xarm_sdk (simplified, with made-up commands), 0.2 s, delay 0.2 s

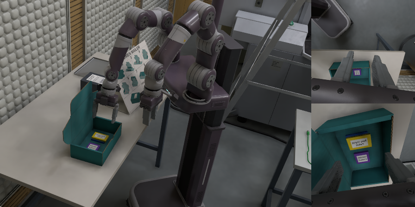R 449 37 134, 17 21 -96, -81 59 -1, 88. L 328 310 312, -1 0 -100, 76 65 -1, 40. Base. Camera 757 1329 1125, -33 -76 -55, -94 33 11
right.set_servo_cartesian([448.7, 36.5, 134.4, -179.3, 15.6, -125.7])
right.set_gripper_position(798)
left.set_servo_cartesian([327.7, 309.5, 311.9, -179.3, -0.3, 130.6])
left.set_gripper_position(361)
base.move(0.0, 0.0, 0.0)

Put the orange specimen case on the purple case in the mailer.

right.set_servo_cartesian([412.5, -29.6, 240.1, -179.4, 15.0, -125.7])
right.set_gripper_position(771)
left.set_servo_cartesian([328.0, 308.9, 312.0, -179.4, -0.4, 130.6])
base.move(0.0, 0.2, 0.0)
